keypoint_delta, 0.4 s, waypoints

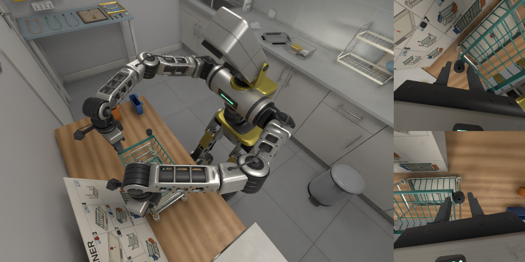R -274 626 386, 0 100 0, -74 0 67, 38. L -112 627 171, 1 100 0, 35 0 94, 38. Base. Camera 852, 5 79 60, 100 -7 0

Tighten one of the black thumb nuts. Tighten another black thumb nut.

R501506499499500500499500500 L500507500500500500500500500 B500500500
